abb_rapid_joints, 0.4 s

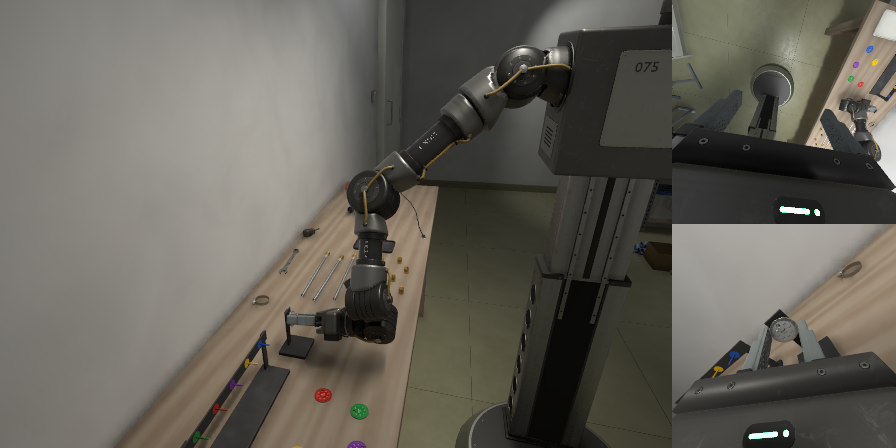R joints 19 51 -70 65 -56 -100 49, 280 -703 91, 0 -99 -13, -87 6 -49, 37. L joints 147 -10 -119 83 -54 60 -172, 455 -48 632, 0 0 -100, 0 -100 0, 110. Torso joints 933. Camera 987 -377 675, -88 -27 -40, -28 96 -3
T_ROB_R: MoveAbsJ [19.2,51.3,-69.6,65.1,-55.9,-100.1,48.8], vmax, fine, tool0;
T_ROB_R: g_MoveTo 37.4;
T_ROB_L: MoveAbsJ [147.1,-10.2,-119.3,82.9,-54.2,60.3,-172.0], vmax, fine, tool0;
T_ROB_L: g_MoveTo 110.0;
Set_torso [932.9];

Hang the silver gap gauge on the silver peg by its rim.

T_ROB_R: MoveAbsJ [19.5,51.4,-70.3,64.9,-55.6,-99.6,48.9], vmax, fine, tool0;
T_ROB_R: g_MoveTo 52.4;
